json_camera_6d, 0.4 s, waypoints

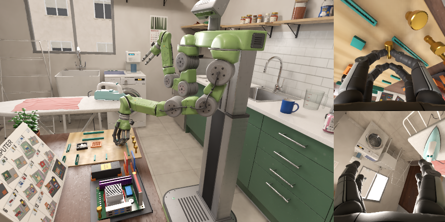R -131 -430 1601, -47 34 81, -56 59 -58, 126, tips 18 -74 147, 18 74 147, -18 74 147, -18 -74 147. L -283 193 1197, -19 97 11, 82 22 -53, 3, tips 18 8 146, 18 -11 147, -18 -6 145, -18 5 146. Base. Camera 1381, 4 -94 -34
{"right": {"position": [-0.131, -0.430, 1.601], "rotation": [0.682, 0.726, 0.088, -0.559, 0.595, -0.578], "gripper": 0.126, "thumb": [0.018, -0.074, 0.147], "index": [0.018, 0.074, 0.147], "middle": [-0.018, 0.074, 0.147], "ring": [-0.018, -0.074, 0.147]}, "left": {"position": [-0.283, 0.193, 1.197], "rotation": [0.545, 0.013, 0.839, 0.816, 0.224, -0.533], "gripper": 0.003, "thumb": [0.018, 0.008, 0.146], "index": [0.018, -0.011, 0.147], "middle": [-0.018, -0.006, 0.145], "ring": [-0.018, 0.005, 0.146]}, "base": [0.000, 0.000, 0.000]}

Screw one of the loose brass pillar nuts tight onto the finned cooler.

{"right": {"position": [-0.131, -0.430, 1.601], "rotation": [0.681, 0.727, 0.087, -0.560, 0.593, -0.579], "gripper": 0.126, "thumb": [0.018, -0.074, 0.147], "index": [0.018, 0.074, 0.147], "middle": [-0.018, 0.074, 0.147], "ring": [-0.018, -0.074, 0.147]}, "left": {"position": [-0.295, 0.174, 1.192], "rotation": [0.838, 0.140, 0.528, 0.467, 0.317, -0.825], "gripper": 0.000, "thumb": [0.018, -0.001, 0.142], "index": [0.018, 0.004, 0.140], "middle": [-0.018, 0.005, 0.140], "ring": [-0.018, -0.005, 0.140]}, "base": [0.000, 0.000, 0.000]}
